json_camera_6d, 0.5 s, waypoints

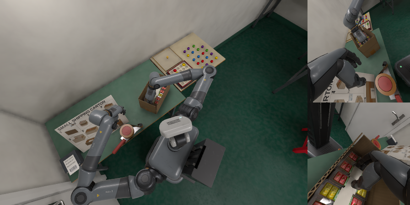R -13 -28 1170, 6 23 97, -44 88 -18, 45, tips 16 15 124, 26 77 124, 6 77 124, -14 43 56. L -221 93 934, -1 47 88, -45 78 -42, 43, tips 17 -17 123, 26 -77 125, 6 -77 124, -13 -40 67. Base. Camera 1968, -2 -40 -92
{"right": {"position": [-0.013, -0.028, 1.170], "rotation": [0.894, 0.421, -0.152, -0.444, 0.878, -0.180], "gripper": 0.045, "thumb": [0.016, 0.015, 0.124], "index": [0.026, 0.077, 0.124], "middle": [0.006, 0.077, 0.124], "ring": [-0.014, 0.043, 0.056]}, "left": {"position": [-0.221, 0.093, 0.934], "rotation": [0.892, 0.405, -0.202, -0.452, 0.785, -0.424], "gripper": 0.043, "thumb": [0.017, -0.017, 0.123], "index": [0.026, -0.077, 0.125], "middle": [0.006, -0.077, 0.124], "ring": [-0.013, -0.040, 0.067]}, "base": [0.000, 0.000, 0.000]}

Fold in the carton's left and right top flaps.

{"right": {"position": [-0.012, -0.057, 1.117], "rotation": [0.890, 0.425, -0.167, -0.453, 0.864, -0.218], "gripper": 0.043, "thumb": [0.017, 0.016, 0.124], "index": [0.026, 0.077, 0.124], "middle": [0.006, 0.076, 0.124], "ring": [-0.014, 0.042, 0.062]}, "left": {"position": [-0.221, 0.093, 0.934], "rotation": [0.892, 0.404, -0.202, -0.452, 0.785, -0.424], "gripper": 0.044, "thumb": [0.017, -0.017, 0.123], "index": [0.026, -0.077, 0.125], "middle": [0.006, -0.077, 0.124], "ring": [-0.013, -0.040, 0.067]}, "base": [0.000, 0.000, 0.001]}
